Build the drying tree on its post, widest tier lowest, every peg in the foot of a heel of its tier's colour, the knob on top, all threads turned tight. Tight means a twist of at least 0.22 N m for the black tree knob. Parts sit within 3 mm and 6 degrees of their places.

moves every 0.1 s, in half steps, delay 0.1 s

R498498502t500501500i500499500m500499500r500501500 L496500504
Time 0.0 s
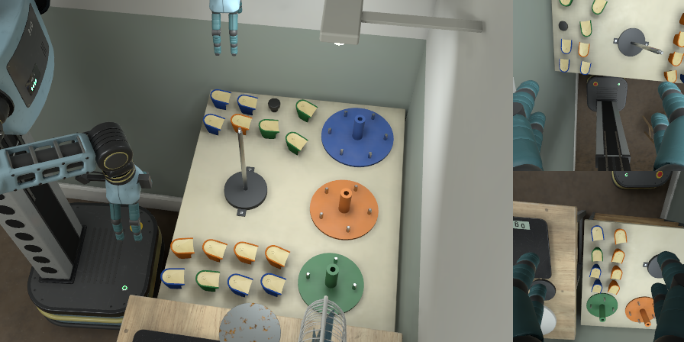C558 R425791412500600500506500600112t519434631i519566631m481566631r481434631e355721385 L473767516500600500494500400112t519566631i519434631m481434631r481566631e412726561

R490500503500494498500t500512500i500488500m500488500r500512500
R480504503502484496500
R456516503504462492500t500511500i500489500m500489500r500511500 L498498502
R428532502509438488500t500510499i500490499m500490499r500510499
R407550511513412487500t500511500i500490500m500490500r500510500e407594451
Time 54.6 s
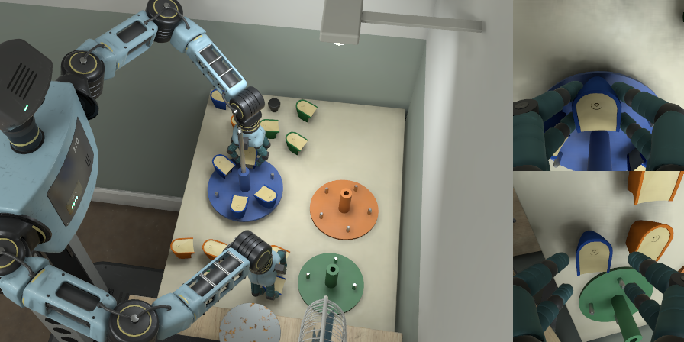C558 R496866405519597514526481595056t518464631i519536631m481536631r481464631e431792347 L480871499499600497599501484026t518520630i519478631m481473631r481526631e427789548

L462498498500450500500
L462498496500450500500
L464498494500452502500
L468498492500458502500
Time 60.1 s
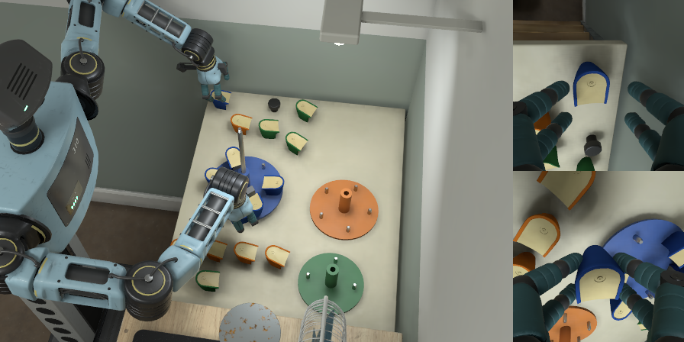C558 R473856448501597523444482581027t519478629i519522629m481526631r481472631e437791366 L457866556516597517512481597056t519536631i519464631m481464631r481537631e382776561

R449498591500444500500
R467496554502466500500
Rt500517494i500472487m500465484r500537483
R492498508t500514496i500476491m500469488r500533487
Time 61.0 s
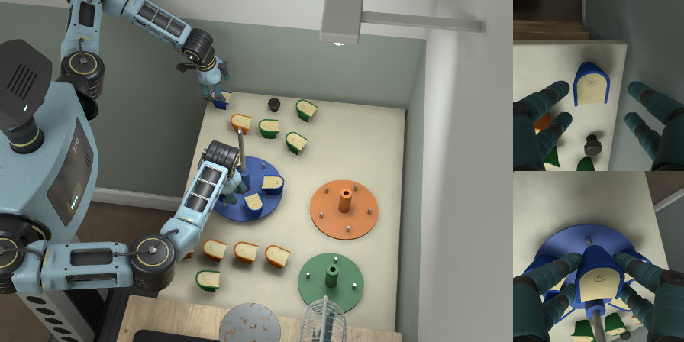C558 R465856463493597523422481559028t519478629i519522630m481527631r481472631e437792381 L457866556516597517512481597056t519536631i519464631m481464631r481537631e382776560

R496526498494500494500 L500526496
R494538498492500492500 L500542494m500499500
R494544498494502492500 L500554494
R496540500 L498552496
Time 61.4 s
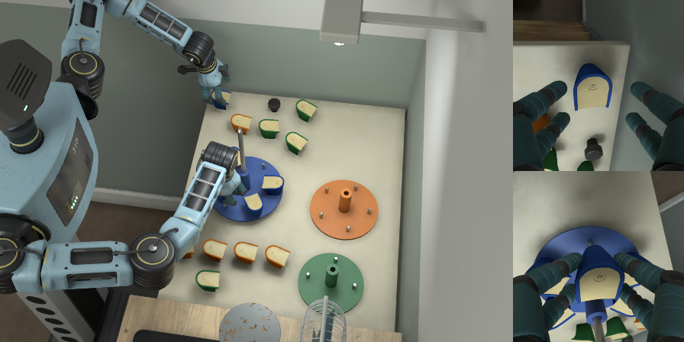C558 R465860463496598520421485560028t519478629i519522630m481527631r481472631e436794383 L458870556516597517512481597061t519539631i519461631m481461631r481538631e385777561

R496534500498500496500 L498542498
R496532498 L498526498
R496532498
R496534498
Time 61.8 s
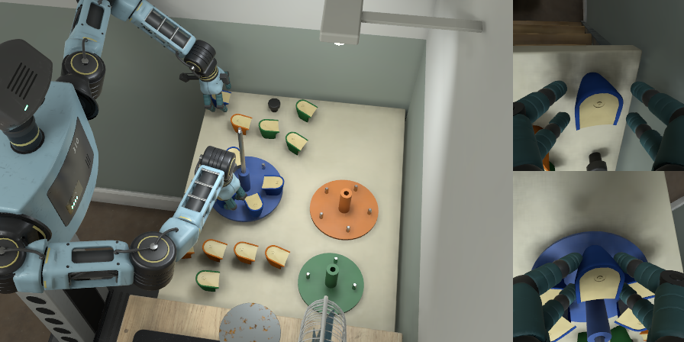C558 R465866463498598519421487560028t519478629i519522630m481527631r481472631e436796384 L458877555516597517512481597061t519539631i519461631m481461631r481538631e388778561

R498532498
R498524498
hold
hold
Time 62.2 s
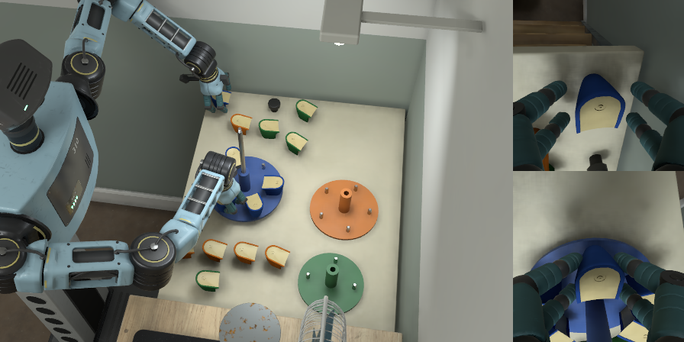C558 R464871463498598519421487560028t519478629i519522630m481527631r481472631e435798385 L458877555516597517512481597061t519539631i519461631m481461631r481538631e389778561

hold
hold
Rt500507498i500487496m500484495r500518495 Lt500488500i500512500m500512500r500488500
R498498498t500499500i500499500m500499500r500500499 L498496498
Rt500498500i500502500m500502500r500498500 Lt500488500i500512500m500512500r500488500
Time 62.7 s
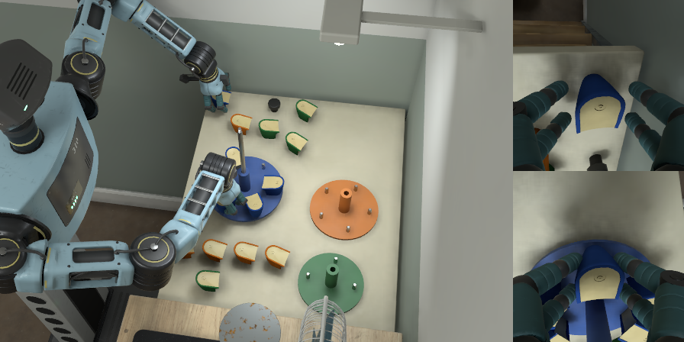C558 R464872463498598519421487560029t519477630i519522630m481527631r481471631e435798385 L458877555516597517512481597052t519534631i519466631m481466631r481534631e389778561

R498496498t500496500i500504500m500504500r500496500 L498494498t500489500i500512500m500512500r500489500
R498484498t500489500i500512500m500510500r500491500 Lt500494499i500510498m500511498r500489498
R498466498500502500500t500486501i500515501m500512500r500488500 L498492498t500486495i500523491m500526491r500473490
R505440490500508500500t500490501i500512501m500508500r500494500 L498482498t500477489i500536481m500541479r500459479
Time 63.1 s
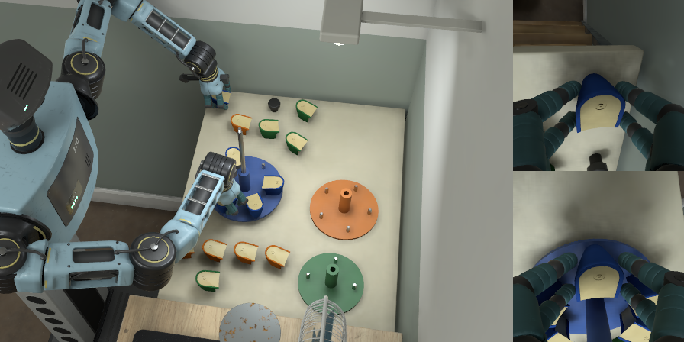C558 R465871463498598519421487560043t519470630i519529630m481533631r481465631e435798384 L458877555516597517512481597031t519524631i519476631m481472632r481528632e388778561

R513418479500518500500m500503500 L498466496500502500500t500475488i500538478m500544475r500456475
R535412454502540502500i500502500r500501500 L503440488500510500500t500477489i500537479m500543476r500457476
R554420431502562502500 L509420477500524500500r500458477
R573448408504584502500 L523414451500548500500
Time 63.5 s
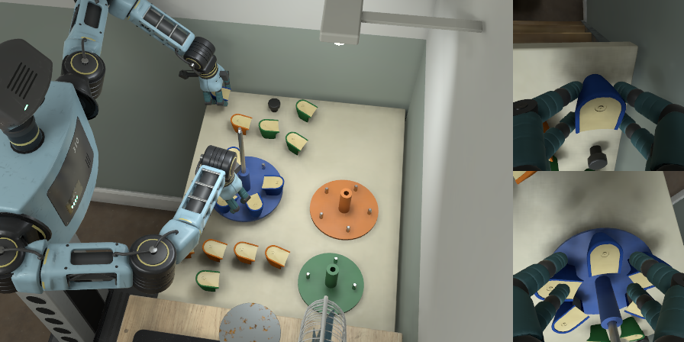C558 R468859460501598519429487569059t519462631i519538631m481538631r481461631e437793380 L458871555517597516515481597027t519522629i519478630m481473631r481526631e386777561

R586480395504598502500t500499500e500480434 L534420426500574500500i500536480e494502498
R593514387506606502500 L548436403500596500500
R597538385506608500500 L554450389500610498500
R593550387506606500500 L559466383500618498500
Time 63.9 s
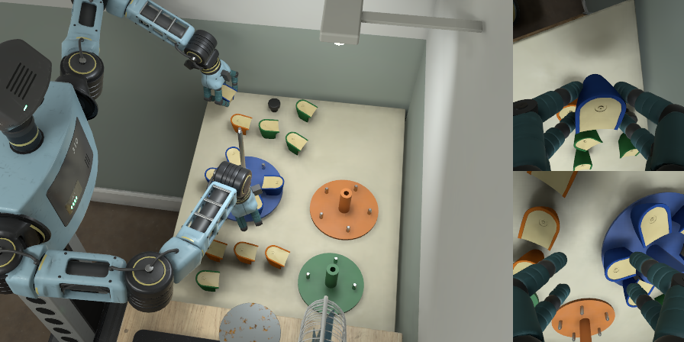C558 R481856444509598519472484595060t519462631i519538631m481538631r481461631e437789370 L464859543521597509550481585027t519522629i519478630m481473631r481526631e384776561

R588552393504600498500 L561480379500622500500
R571544410504584498500 L561488379500624500500
R552534433502562498500 L561494377498624500500
R530520458500538498500 L561496377498622498500
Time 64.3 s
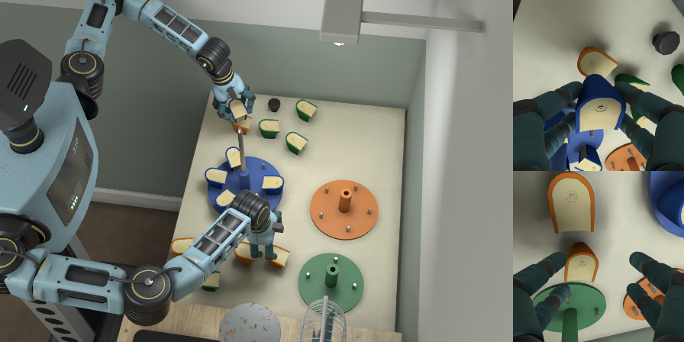C558 R496864427518597514526481595060t519462631i519538631m481538631r481461631e436793364 L475856523521597493594482529027t519522629i519478630m481473631r481526631e398779560

L561498377498622498500
L561496381498618498500
L557496387498612498500e615522453
L545496406498592498500e597514454
